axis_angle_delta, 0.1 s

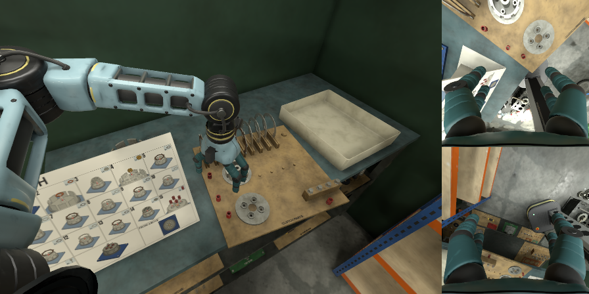R 272 -501 271, -1 0 -100, -95 32 1, 112, tips 19 -66 131, 19 66 131, -19 66 131, -19 -66 131. L 426 136 214, -1 0 -100, -21 -98 1, 94, tips 19 55 131, 19 -55 131, -19 -55 131, -19 54 131. Base. Head 20 46. Camera 128 26 646, 65 24 -72, 34 -94 0

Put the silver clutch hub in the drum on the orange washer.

right position: 0.0 0.0 0.0; rotation: 0.60 0.80 -0.06 0.1; thumb: 0.0 0.0 0.0; index: 0.0 0.0 0.0; middle: 0.0 0.0 0.0; ring: 0.0 0.0 0.0
left position: 2.1 0.0 -1.0; rotation: 0.01 -0.01 1.00 30.8; thumb: 0.0 0.0 0.0; index: 0.0 0.0 0.0; middle: 0.0 0.0 0.0; ring: 0.0 0.0 0.0
base: 0.0 0.0 0.0
